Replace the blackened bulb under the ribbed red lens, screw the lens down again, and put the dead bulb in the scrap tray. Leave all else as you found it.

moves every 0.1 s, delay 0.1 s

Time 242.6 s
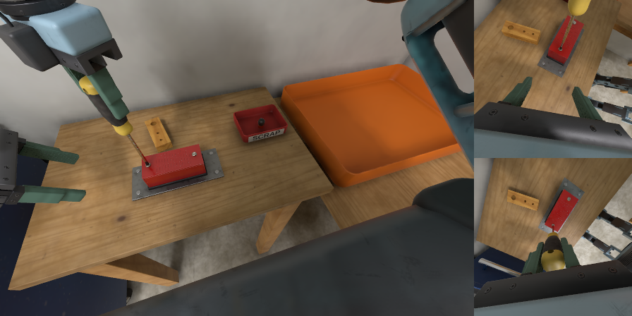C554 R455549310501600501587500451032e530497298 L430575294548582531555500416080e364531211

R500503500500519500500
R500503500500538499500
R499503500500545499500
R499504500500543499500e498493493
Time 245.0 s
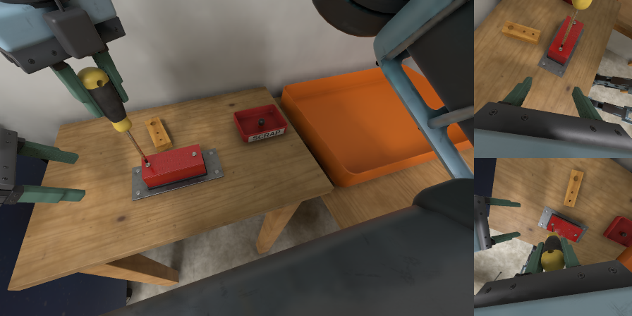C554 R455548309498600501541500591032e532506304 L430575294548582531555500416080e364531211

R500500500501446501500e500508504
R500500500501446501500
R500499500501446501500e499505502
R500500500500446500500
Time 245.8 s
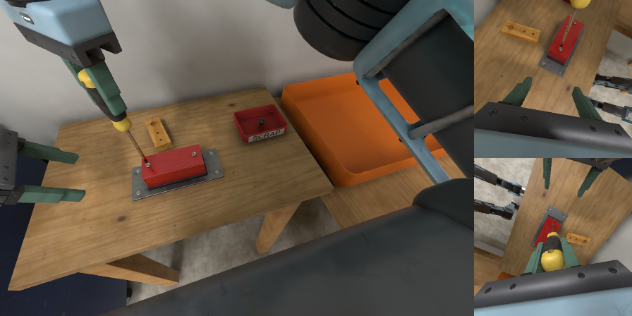C554 R455547309499600499406499535032e530512306 L430575294548582531555500416080e364531211

R500500500500446501500
R500500500500446501500
R500501500501449500500e497502499
R500501500501468500500
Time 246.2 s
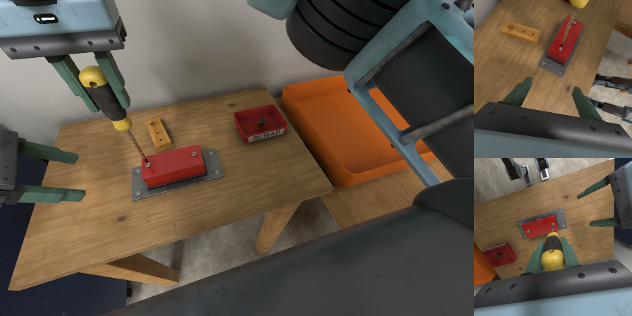C554 R455548309500600498410499457032e529514306 L430575294548582531555500416080e364531211

R500502499500491500500e501495499
R500505499499506500500
R500506500500517500500e503495500
R500504500500531500500e504495500
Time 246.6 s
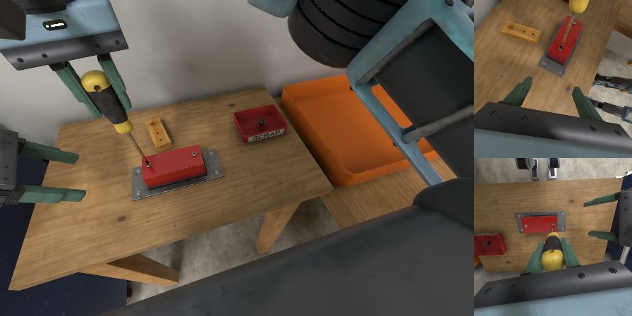C554 R455550309500600498408499460032e530513306 L430575294548582531555500416080e364531211

R500501501500544499500e503494499
R500501501500550499500
R500501500500547499500
R500501500500529499500e502494498
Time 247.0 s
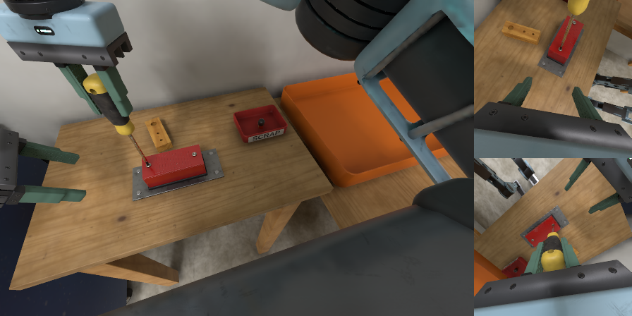C554 R455550309499600498404499527032e531511306 L430576294548582531555500416080e364531211

R500501500500510500500
R500501500501502500500
hold
hold
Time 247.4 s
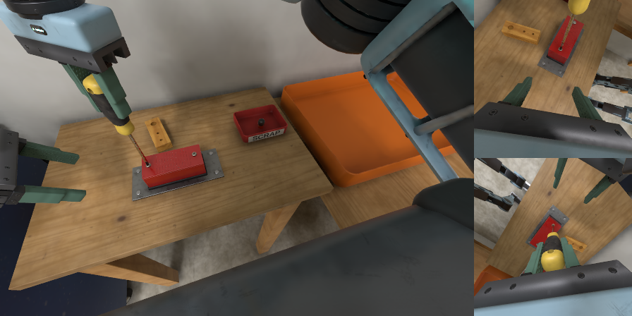C554 R455550309498600498407499536032e531510306 L430575294548582531555500416080e364531211

R500501501500519499500
R500502501500538499500
R500502501500545499500e502494498
R500502500500543499500
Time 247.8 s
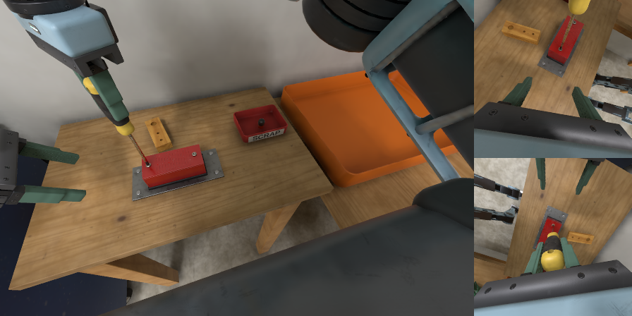C554 R455550309498600499432499573032e532508306 L430575294548582531555500416080e364531211

R500502500500527499500
R500502500500510499500
hold
hold
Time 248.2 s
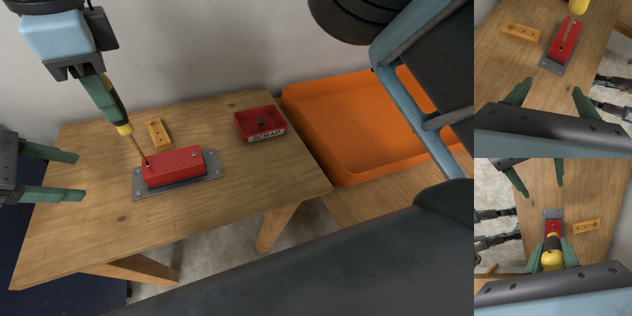C554 R455550309498600499452500588032e532507305 L430575294548582531555500416080e364531211

R500502500500519499500
R500502500500538499500e500491496
R500502500500545499500
R500502500500543499500
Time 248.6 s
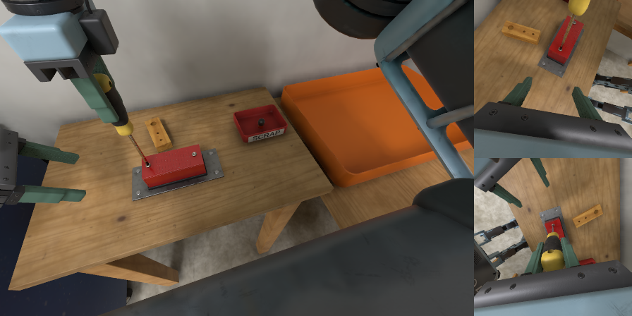C554 R455550310497600500495500600032e532505304 L430575294548582531555500416080e364531211

R500502500500527499500
R500502500500509499500
hold
hold
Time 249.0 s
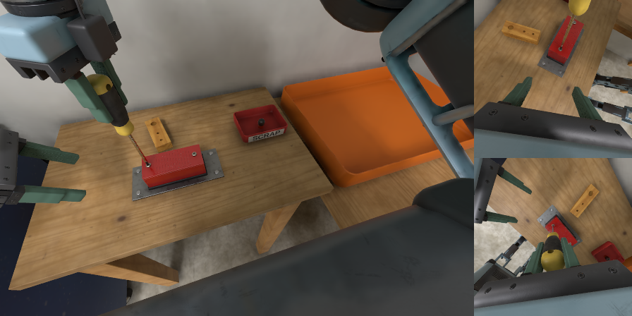C554 R455550310498600501520500598032e532504303 L430575294548582531555500416080e364531211

R500502500500519499500e499494496
R500502500500538499500
R500502500500545499500
R500502500500543499500e498492494
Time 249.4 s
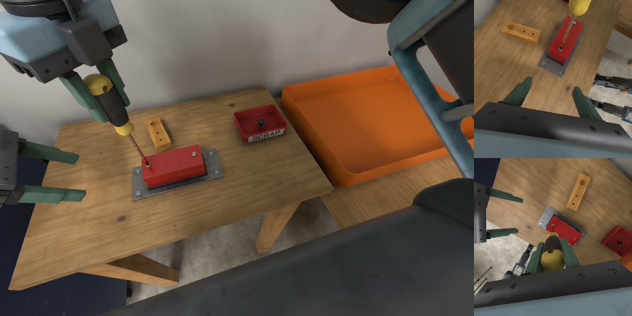C554 R455550310498600501560500580032e532501302 L430575294548582531555500416080e364531211

R500502500500527499500
R500502500500511499500
hold
R500502500
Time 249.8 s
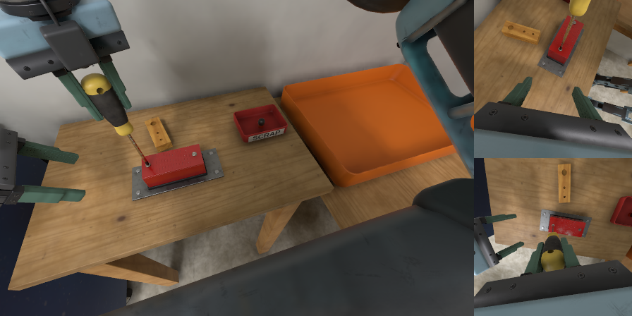C554 R455549310499600502577500563032e532499301 L430575294548582531555500416080e364531211

R500502500500504499500
R500502500500520499500
R500503500499535499500e499494495
R500503500499527499500
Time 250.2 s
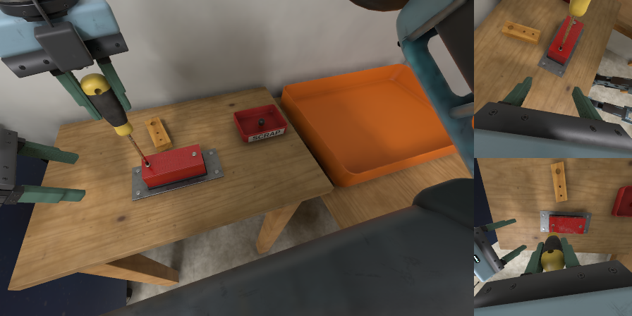C554 R455549310499600502591500541032e531498299 L430575294548582531555500416080e364531211

hold
R500503500500504500500
hold
hold
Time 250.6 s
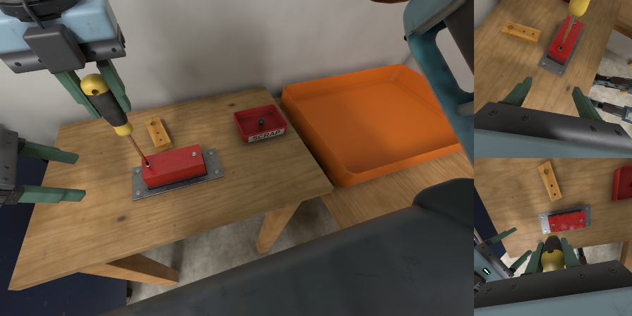C554 R455549310499600502594500534032e531497299 L430575294548582531555500416080e364531211

R500502500500497499500
R500500500500493499500
R500495500500494500500
R500490500500494500500 L501499501500501499480
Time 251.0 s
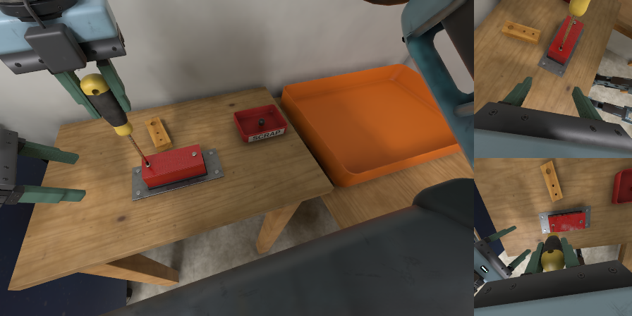C554 R455549310499600502592500539032e532498299 L430575294548582531555500416080e364531211

R500491500500484500500 L506493504501506499500
R500495499500474500500 L511487508501512498500
R502490501502479502500e506496501 L514484511500515498500
R504482501504489504500 L516483512501516497500
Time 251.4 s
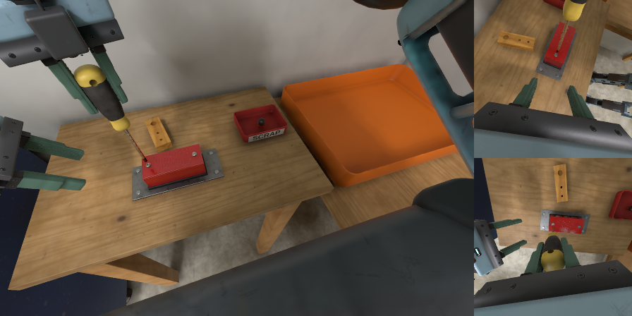C554 R455545310498600503577500563032e532498299 L434570297554580524541499409060e366530218

R507486500506492507500 L517482511501517497500
R509497500508490509500 L517482511501517497500e510493528
R510504501509489510500 L516481512501517497500e511492527
R510506501509489510500e531503512 L516481512500516497500e513494529
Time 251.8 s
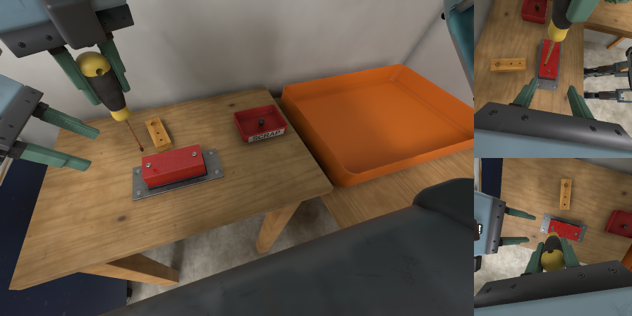C554 R459543310485598513567500574032e544494302 L441563303562577510517500401060e370527230

R509506500509489510500e530510515 L515482511500516497500e515496530
R509507500509489510500 L515482511500517497500e517496531
R509507500509489510500 L515482511500517497500e518495529
R509507500509489510500 L516482511500517497500
